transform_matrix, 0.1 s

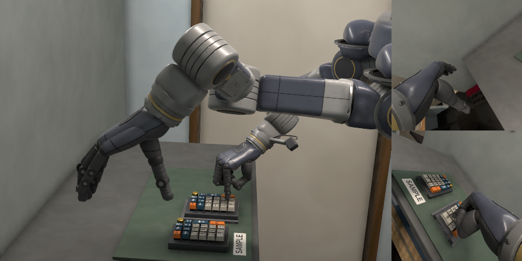R 399 -21 64, 18 11 -98, 84 51 21, 0, tips 21 44 80, 18 47 124, 7 44 74, -10 40 66, -22 39 60. L 525 481 286, 0 0 -100, -100 0 0, 96, tips 15 12 123, 21 -106 124, 4 -106 125, -13 -107 122, -28 -104 102. Base. Camera 344 1189 607, 11 -95 -30, -99 -12 2
right matrix: -0.520 0.835 0.181 0.399 0.854 0.509 0.105 -0.021 -0.004 0.209 -0.978 0.064; gripper: 0.000; thumb: 0.021 0.044 0.080; index: 0.018 0.047 0.124; middle: 0.007 0.044 0.074; ring: -0.010 0.040 0.066; little: -0.022 0.039 0.060
left matrix: -0.001 -1.000 -0.004 0.525 -1.000 0.001 -0.001 0.481 0.001 0.004 -1.000 0.286; gripper: 0.096; thumb: 0.015 0.012 0.123; index: 0.021 -0.106 0.124; middle: 0.004 -0.106 0.125; ring: -0.013 -0.107 0.122; little: -0.028 -0.104 0.102
base: 0.000 0.000 0.000

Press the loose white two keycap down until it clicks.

right matrix: -0.520 0.834 0.182 0.405 0.854 0.509 0.106 -0.025 -0.004 0.211 -0.977 0.055; thumb: 0.021 0.045 0.081; index: 0.018 0.048 0.125; ring: -0.010 0.039 0.067; little: -0.022 0.038 0.060
left matrix: 0.000 -1.000 -0.002 0.523 -1.000 0.000 0.001 0.481 -0.001 0.002 -1.000 0.287
